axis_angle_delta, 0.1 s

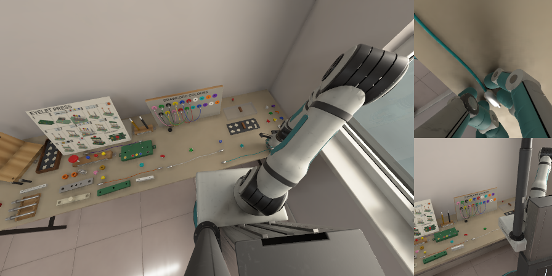R 346 -262 17, 0 -2 -100, 18 -98 2, 38, tips 0 28 100, 16 -5 146, 16 21 147, -16 21 147, -15 -5 146. Base. Camera 7 180 837, 48 -4 -88, -8 -100 0

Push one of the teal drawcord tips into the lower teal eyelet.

position: 0.0 0.0 0.0; rotation: -0.15 -0.14 0.98 0.1; gripper: 3.0; thumb: 0.0 0.0 0.1; index: 0.0 0.0 0.0; middle: -0.6 -0.8 0.0; ring: 0.6 -0.8 0.0; little: -0.1 0.0 0.0
base: 0.0 0.0 0.0
